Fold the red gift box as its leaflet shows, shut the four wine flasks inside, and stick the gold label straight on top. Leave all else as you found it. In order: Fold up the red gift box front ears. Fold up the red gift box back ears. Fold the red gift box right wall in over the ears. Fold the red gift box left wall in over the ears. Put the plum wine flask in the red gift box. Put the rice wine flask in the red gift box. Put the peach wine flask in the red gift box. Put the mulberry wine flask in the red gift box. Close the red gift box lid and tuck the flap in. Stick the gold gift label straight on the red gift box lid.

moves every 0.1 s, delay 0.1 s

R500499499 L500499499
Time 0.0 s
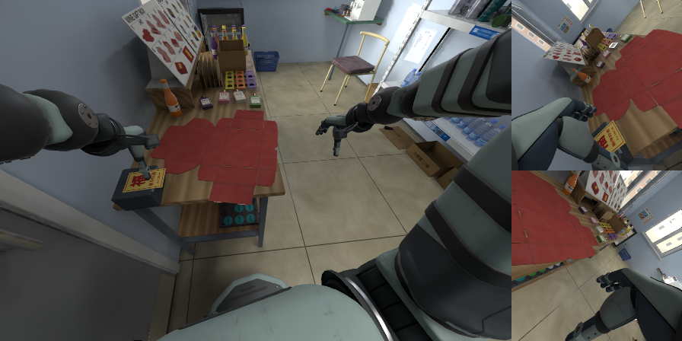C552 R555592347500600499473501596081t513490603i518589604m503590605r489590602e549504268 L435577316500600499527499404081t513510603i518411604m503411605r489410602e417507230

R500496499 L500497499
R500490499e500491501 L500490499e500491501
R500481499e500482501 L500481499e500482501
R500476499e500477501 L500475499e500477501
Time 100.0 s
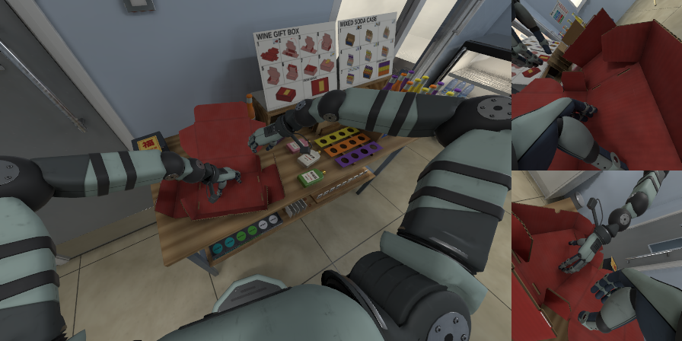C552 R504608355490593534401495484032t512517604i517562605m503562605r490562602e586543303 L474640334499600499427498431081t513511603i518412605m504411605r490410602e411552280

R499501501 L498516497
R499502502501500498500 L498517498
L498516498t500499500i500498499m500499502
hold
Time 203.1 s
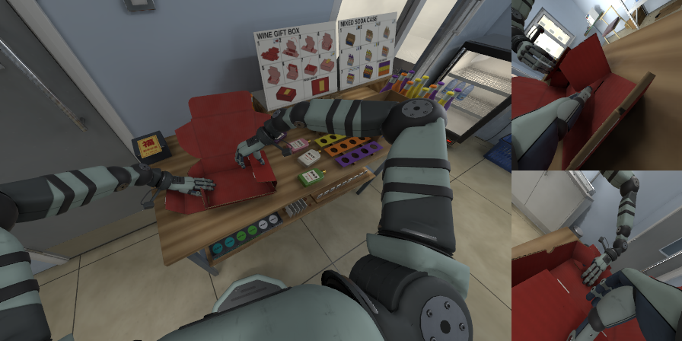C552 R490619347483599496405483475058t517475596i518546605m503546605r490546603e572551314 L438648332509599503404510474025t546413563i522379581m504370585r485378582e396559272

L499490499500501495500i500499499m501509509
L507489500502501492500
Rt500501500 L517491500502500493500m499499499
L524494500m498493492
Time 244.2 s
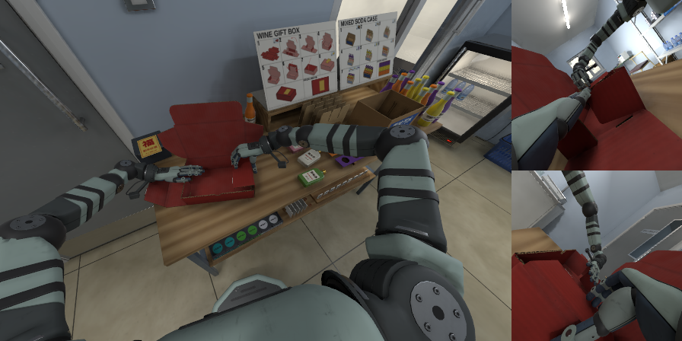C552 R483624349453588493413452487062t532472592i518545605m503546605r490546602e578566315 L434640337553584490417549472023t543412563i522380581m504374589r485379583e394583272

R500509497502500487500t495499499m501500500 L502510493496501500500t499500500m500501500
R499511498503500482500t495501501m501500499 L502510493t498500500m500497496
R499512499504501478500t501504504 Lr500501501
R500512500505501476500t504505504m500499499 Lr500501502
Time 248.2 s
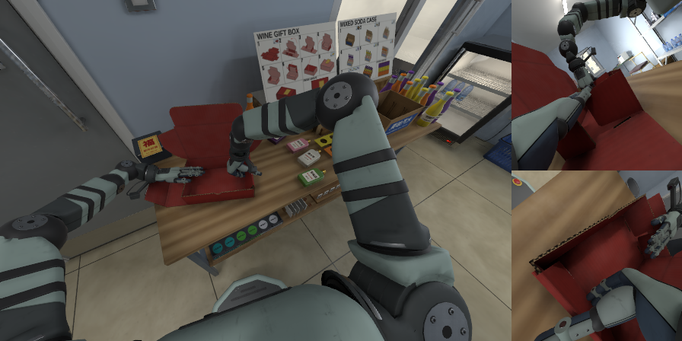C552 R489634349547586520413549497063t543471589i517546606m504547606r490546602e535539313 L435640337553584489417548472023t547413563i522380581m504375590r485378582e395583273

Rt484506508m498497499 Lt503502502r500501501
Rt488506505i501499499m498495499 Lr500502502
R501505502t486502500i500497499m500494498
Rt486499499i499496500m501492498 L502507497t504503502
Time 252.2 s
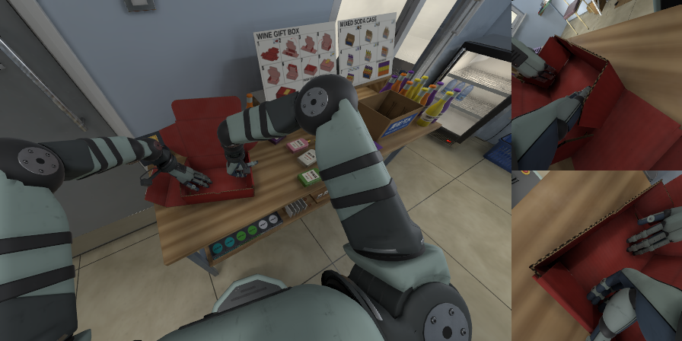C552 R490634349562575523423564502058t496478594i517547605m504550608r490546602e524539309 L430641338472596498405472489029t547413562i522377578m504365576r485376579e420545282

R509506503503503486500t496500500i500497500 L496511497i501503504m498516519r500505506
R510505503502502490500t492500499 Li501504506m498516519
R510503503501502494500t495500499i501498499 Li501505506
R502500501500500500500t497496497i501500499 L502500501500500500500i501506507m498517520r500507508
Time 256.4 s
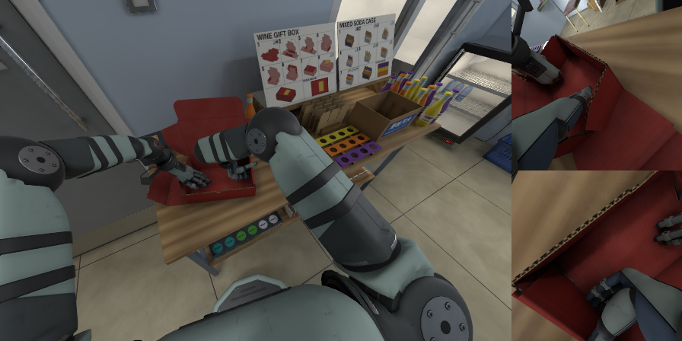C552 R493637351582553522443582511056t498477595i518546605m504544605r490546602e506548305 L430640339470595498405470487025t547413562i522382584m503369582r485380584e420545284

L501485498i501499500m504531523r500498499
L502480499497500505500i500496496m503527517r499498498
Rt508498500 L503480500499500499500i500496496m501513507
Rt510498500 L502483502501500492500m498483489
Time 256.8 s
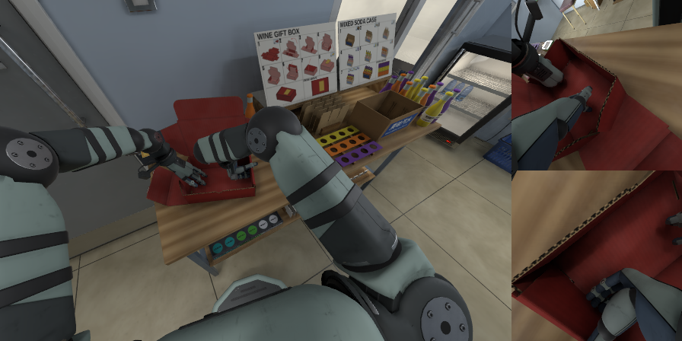C552 R493637351582553522444582512056t499477595i518546605m504544605r490546602e506548304 L431633338466594495407466488010t547413562i523382584m507399606r486379583e424540282

Rt511499501 L499491501502500486500m497474483
Rt506501501 L497496501502500482500t500499500m497477483
Rt499504502 L497498501502500481500i500500499
Rt496506502 L498499501502500481500m499495494
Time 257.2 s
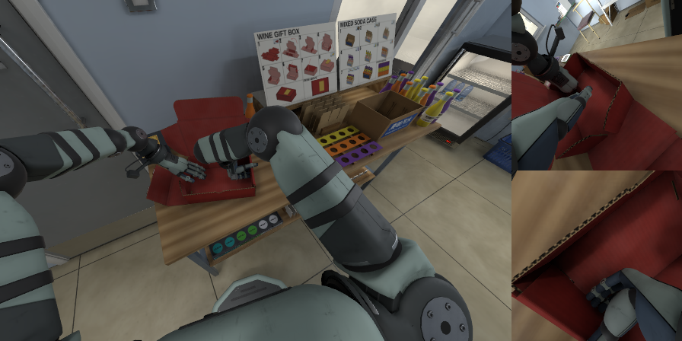C552 R493637351582553522443582512057t502476595i518546605m504544605r490546602e507548304 L431629338487599497402487487023t547413562i523380582m504375590r485379582e414541278

L500501500503500481500
L501504500503500481500
L502506499503500481500
L503508499502500481500
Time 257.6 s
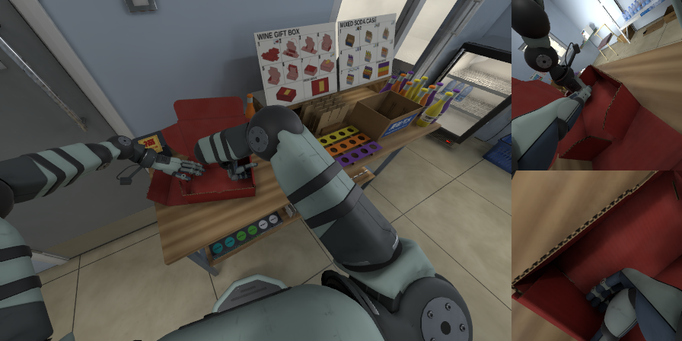C552 R493637351581553523443581512053t498480596i518546605m504545605r490546602e507547304 L432629338515599501402515487024t547413562i523380581m504372585r485379582e402551275

L504509498502500481500
L503508498502500484500
L502506499502500488500
L502503500501500493500
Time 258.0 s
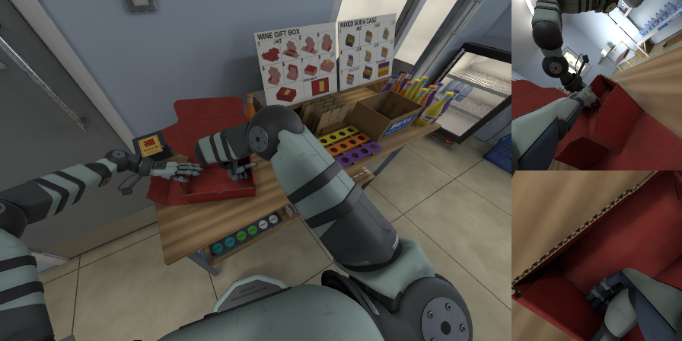C552 R493637351581553523443581512053t498480596i518546605m504545605r490546602e507547304 L433632337539592504409539488024t547413562i523380581m504372585r485379582e394565272

hold
hold
L502501501500500500500
hold
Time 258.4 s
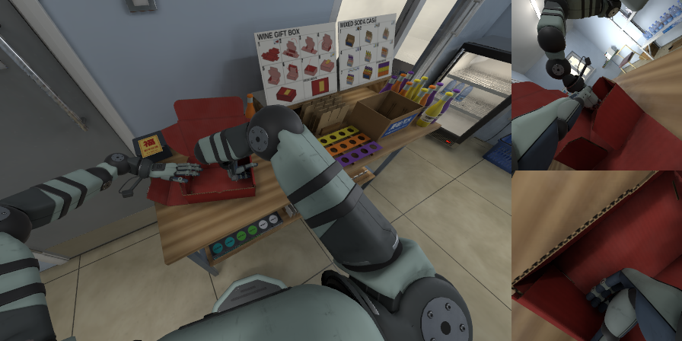C552 R493637351581553523443581513053t498480596i518546605m504545605r490546602e507547304 L434632337543590505411543488024t547413562i523380581m504372585r485379582e393569271

hold
hold
Le495502496
L500500502498500500500
L499500502494500499500
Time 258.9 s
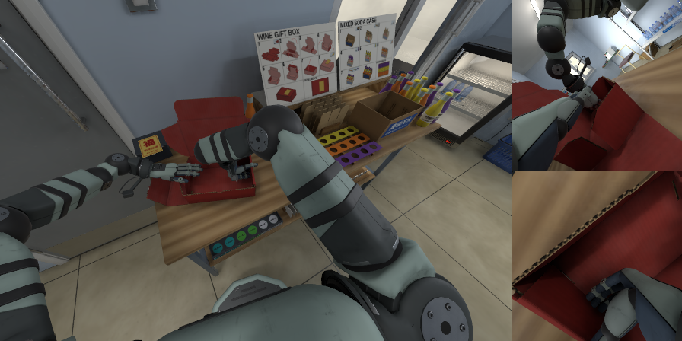C552 R493637351581553523443581513053t498480596i518546605m504545605r490546602e507547304 L434633337543590505411543488024t547413562i523380581m504372585r485379582e392569271

L499501503489500497500
L498502504485500496500
L497502505482500496500
L497503505481500496500
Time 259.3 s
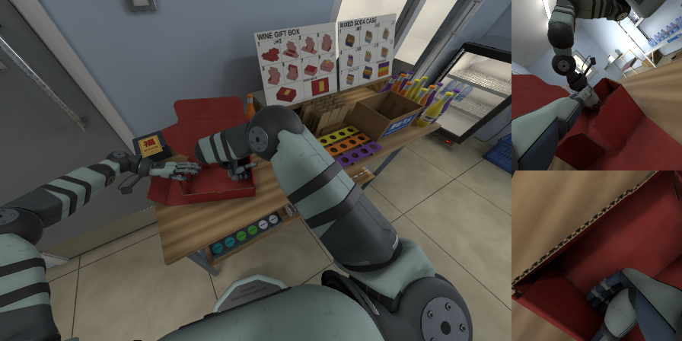C552 R493637351581553523443581513053t498480596i518546605m504545605r490546602e507547305 L433632337546588493412545482024t547413562i523380581m504372585r485379582e394574273

L498505504484500496500
L500509502490499498500
L501511500496499499500
L502510499499500500500
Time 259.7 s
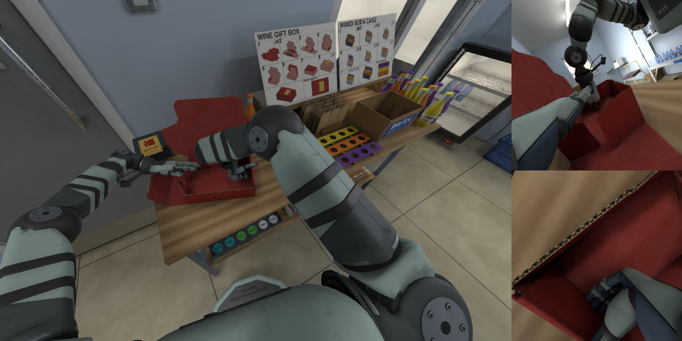C552 R493637350581553523443581513053t498480596i518546605m504545605r490546602e507547304 L432634338551582474415544472024t547413562i523380581m504372585r485379582e400583278

L503509498
L503508497
L503507497
L503507497
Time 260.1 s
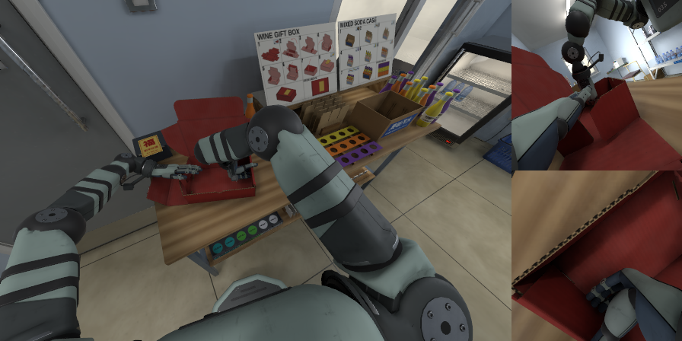C552 R493637351581553523443581513053t498480596i518546605m504545605r490546602e507547304 L432637337551582474415544472024t547413562i523380581m504372585r485378581e400585278

L503507498
L502506499
hold
Lr498502502
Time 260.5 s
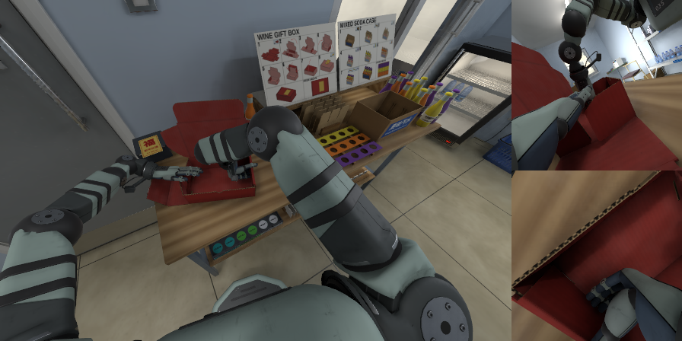C552 R493637351581553523443581512053t497481596i518546605m504545605r490546602e507548305 L433639336551582474415544472024t547413562i523380581m504372585r487377581e399585277

hold
R504513499 Lr497502502
R505514499 Lr497502503
R506516500
R506517500
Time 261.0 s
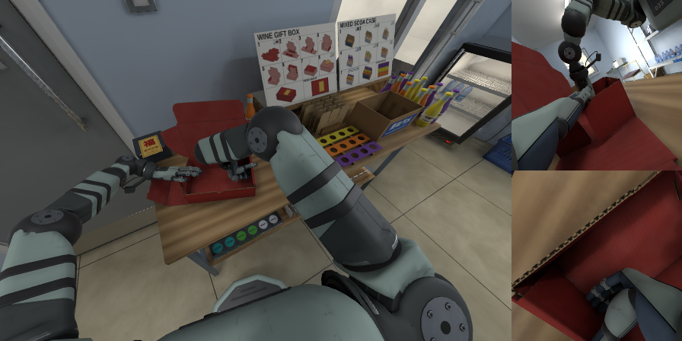C552 R493638351581553523443581513053t497481596i518546605m504545605r490546602e507548305 L433639336551582475415544473024t547413562i523380581m504372585r486378581e399585277

R507517500 Lr497502502
Lr498502502
Lr498502502
Lr498501501
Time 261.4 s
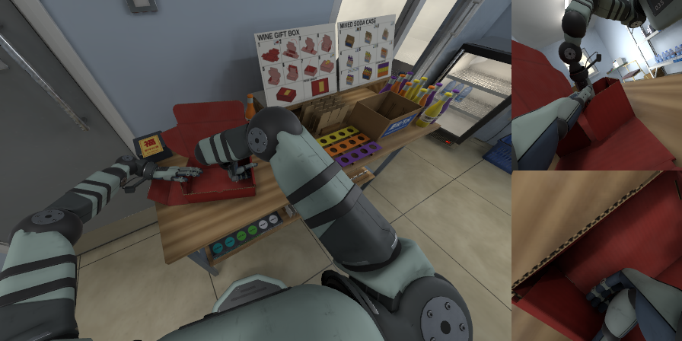C552 R493638351582553523443581513053t496481596i518546605m504545605r490546602e507548305 L433639336551582475415544473024t547413562i523380581m504372585r485379582e399585278

hold
R506517500496500500500
R506518500496500499500
R506518500497500498500
R506519500497500498500t491499497
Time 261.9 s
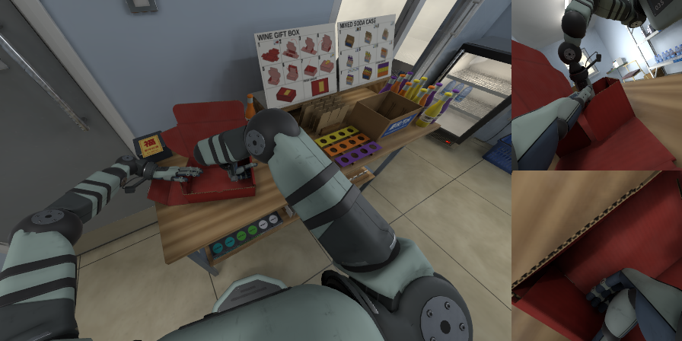C552 R493638351582552523444582513053t497480596i518546605m504545605r490546602e506549305 L433639336551582475415544473024t547413562i523380581m504372585r485378582e399585278

R506519501t486503496
R506519501496500499500t485505496 Lr499501501
R506518501t486508495
Rt494507499
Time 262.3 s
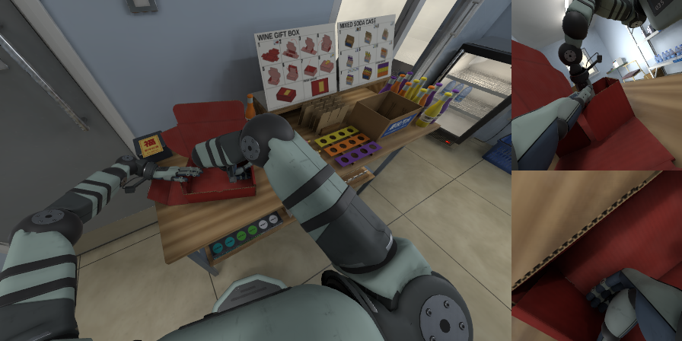C552 R493639351584550523447583514052t484481591i518546605m504544605r490546602e504551305 L433639336551582475415544472024t547413562i523380581m504372585r485378582e399585278

Rt502505504
R504510500495501501500t513504509 L501498502
R499498497495503505500t514505509 L500485502
R491488495495506510500t518506509 L499472503501500502500
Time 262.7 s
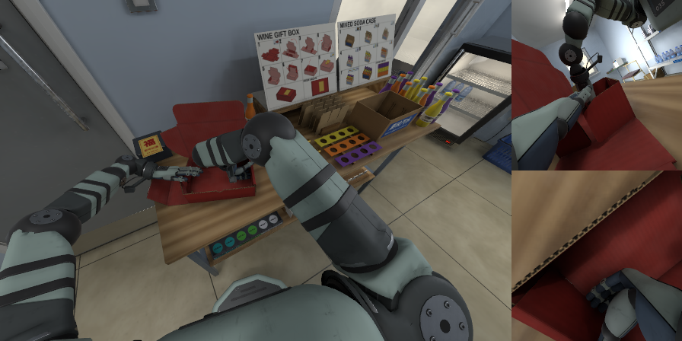C552 R493638351583551522445583514053t484480591i518546605m504544606r490546602e505550304 L433638336551582474415544472024t547413562i523380581m504372585r484379582e399584277

R483483493497511515500t517505507 L499463502507501504500r501500500
R478483492499515518500t510504504 L498461501512501506500r501499499
R482489494500515516500t502502502 L498468502513501506500
R492496498500508509500t498497499 L499483502508500504500
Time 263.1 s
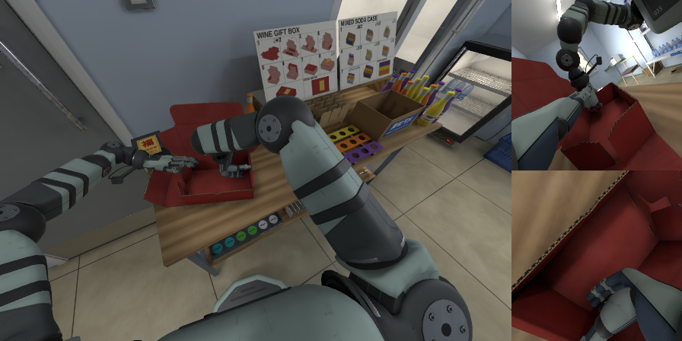C552 R485632347573568507432570522048t501486599i518546605m504545606r490546602e511544304 L431623336545587483412542477024t547413562i523380581m504372585r485379582e395572272

Rt493494495
R501501500499500501500t491493494
hold
R501500498t495497497
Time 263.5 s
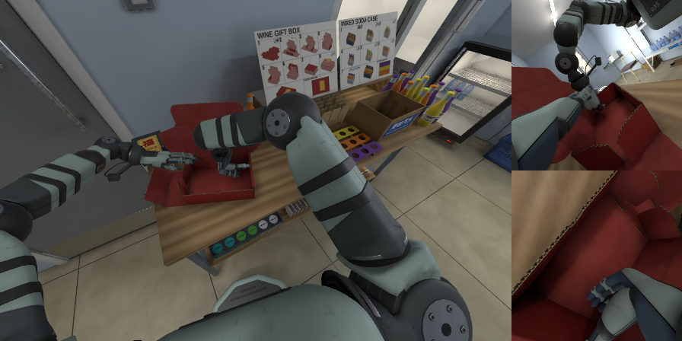C552 R483633347570572503430567525053t493480595i518546605m504545606r490546602e513543305 L431621337544589487411541479024t547413562i523380581m504372585r485378582e394567271

R501499498500501501500t498498498 L501497498501500501500
R498497499501504504500 L501491499503501502500
R496497498501507508500 L500485499507501504500
R496498498502511514500 L500478501511501506500
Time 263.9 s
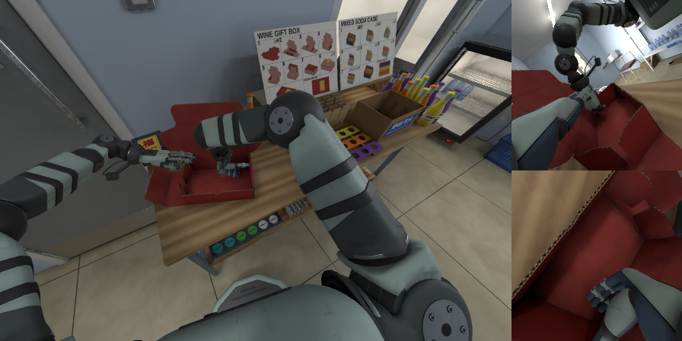C552 R483632346568573502429565527054t490479594i518546605m504545606r490546602e515543306 L431620337543590488410540480024t547413562i523380581m504372585r485378582e394566270

R498499498502514519500 L499474503512501507500
R500499499503515521500 L500479503510501505500
R500501500503515521500 L501487502506501503500
R501503499503514521500 L500494501503500502500
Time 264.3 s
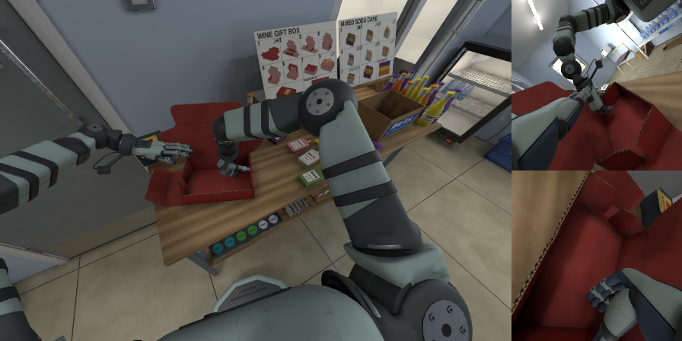C552 R480632346545589493422543545055t490479593i518546605m504545606r490546602e528541311 L429611339535594503407535488024t547413562i523380581m504372585r485378582e393556267

R503506499504514521500t501499500
R506509499505513522500t502499500
R508512499505511520500t503498500
R507515498505508516500t504497499
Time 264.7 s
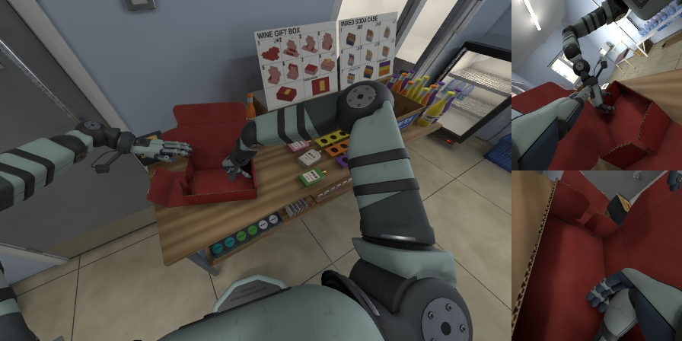C552 R480636345514599494423515563055t492478594i518546605m504545606r490546602e546544315 L429610340534594504407534488024t547413562i523380581m504372585r485378582e393554267

R504516498505505511500t506497499
R502514499504502506500t507497499
R501509499503501503500t501500500
R502509498t495502500
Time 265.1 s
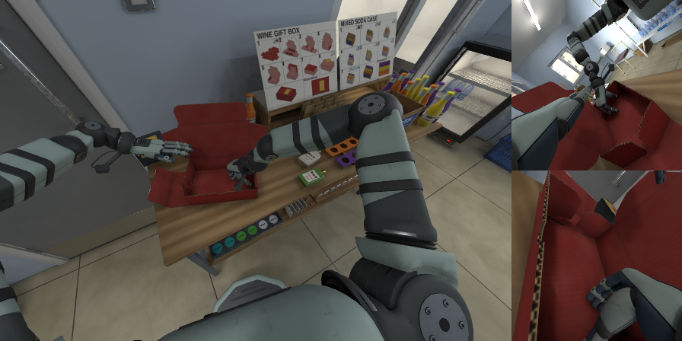C552 R480640346500600500427500568057t499475593i518544605m504543605r490546602e554550317 L429610340534594504407534488024t547413562i523380581m504372585r485378582e393554267

Rt492503500i500503501
Ri500505502
Ri500507502
R503508498i500509503 Li500500501
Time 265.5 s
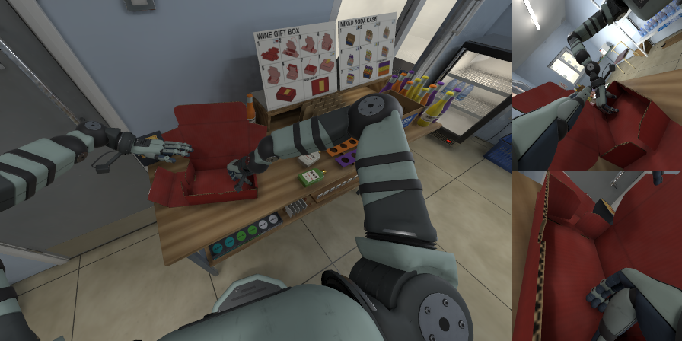C552 R480640346498600501427498569053t491478593i517543605m504543604r490546602e555550318 L429610340534594504407534488024t547413562i523380581m504372585r485378582e393555268

Rt499500500i501511503 Lt510508505i499504506m500502503
Ri502513503 Lt519529518i497514514m500511510r501505505
Ri502514503 Lt511554533i496521518m500520515r503515513
Ri502515503 Lt481573537i496526517m500527514r504523516
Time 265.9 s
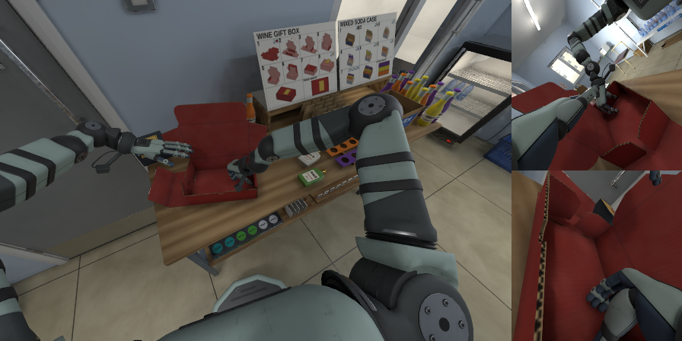C552 R480640346498600501427498569053t490479594i518544605m504543605r490546602e555550318 L429610340534594504407534488032t560428572i521388590m504378592r485381585e393555268

Lt454570526m500522509r503521513
Lt457548511i499511506m500516506
Ri501511503 Lt472522501m500511503r501510504
Ri500509503 Lt490512497
